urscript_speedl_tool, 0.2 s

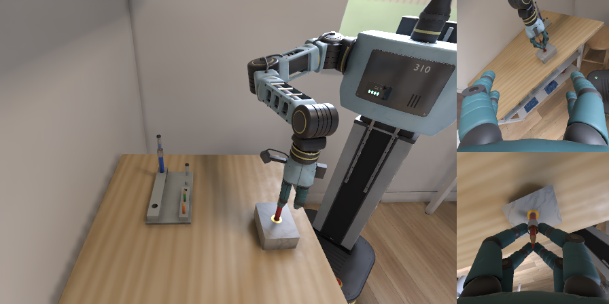R 186 429 437, 0 100 0, 27 0 96, 12, tips 19 -14 130, 19 14 131, -19 6 131, -19 -5 131. L 475 231 312, -81 57 16, 46 43 78, 112, tips 19 66 131, 19 -66 131, -19 -66 131, -19 66 131. Base. Camera 551, 4 56 83, 100 -8 0

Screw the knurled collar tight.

speedl(in_tool([0.008, -0.037, 0.001, 0.00, 0.00, 2.09]), a=5) # right
rq_move(255) # right
set_thumb([0.000, 0.000, 0.000]) # right
set_index([0.000, 0.000, 0.000]) # right
set_middle([0.000, 0.000, 0.000]) # right
set_ring([0.000, 0.000, 0.000]) # right
speedl(in_tool([-0.002, 0.000, -0.001, 0.00, 0.00, 0.00]), a=5) # left
rq_move(0) # left
set_thumb([0.000, 0.000, 0.000]) # left
set_index([0.000, 0.000, 0.000]) # left
set_middle([0.000, 0.000, 0.000]) # left
set_ring([0.000, 0.000, 0.000]) # left
set_base([0.000, 0.000, 0.00])
